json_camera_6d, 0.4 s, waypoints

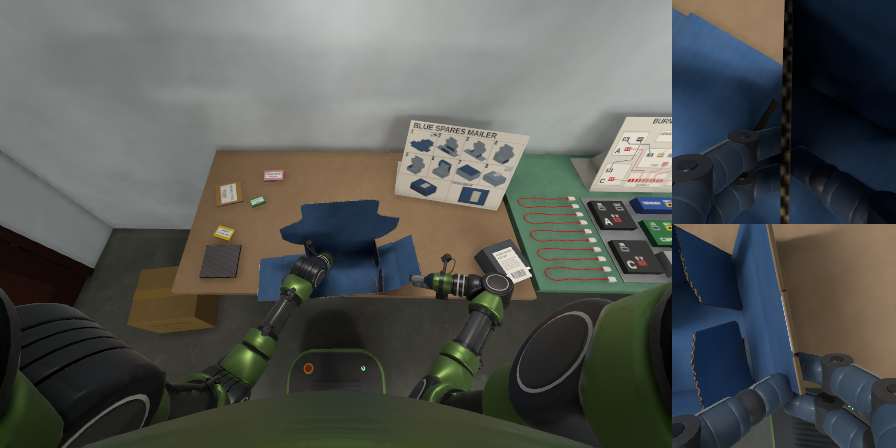R 253 180 875, -42 12 90, 89 26 38, 0, tips 0 -3 140, 12 11 145, -12 5 143. L -78 149 987, -27 19 94, 85 -41 33, 0, tips 0 10 145, 12 -6 147, -12 -4 144. Base. Head 0 60. Camera 1771, 0 -50 -87
{"right": {"position": [0.253, 0.180, 0.875], "rotation": [0.190, -0.959, 0.212, 0.888, 0.260, 0.379], "gripper": 0.000, "thumb": [0.000, -0.003, 0.140], "index": [0.012, 0.011, 0.145], "middle": [-0.012, 0.005, 0.143]}, "left": {"position": [-0.078, 0.149, 0.987], "rotation": [-0.446, -0.893, 0.056, 0.853, -0.406, 0.328], "gripper": 0.000, "thumb": [0.000, 0.010, 0.145], "index": [0.012, -0.006, 0.147], "middle": [-0.012, -0.004, 0.144]}, "base": [0.000, 0.000, 0.000], "head": [-0.001, 1.049]}

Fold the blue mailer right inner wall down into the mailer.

{"right": {"position": [0.232, 0.173, 0.860], "rotation": [0.101, -0.962, 0.254, 0.937, 0.177, 0.300], "gripper": 0.000, "thumb": [0.000, 0.010, 0.133], "index": [0.012, -0.005, 0.138], "middle": [-0.012, -0.004, 0.139]}, "left": {"position": [-0.080, 0.157, 0.994], "rotation": [-0.447, -0.892, 0.064, 0.852, -0.403, 0.335], "gripper": 0.001, "thumb": [0.000, 0.000, 0.141], "index": [0.012, 0.003, 0.143], "middle": [-0.012, 0.001, 0.143]}, "base": [0.000, 0.000, -0.001], "head": [-0.002, 1.049]}
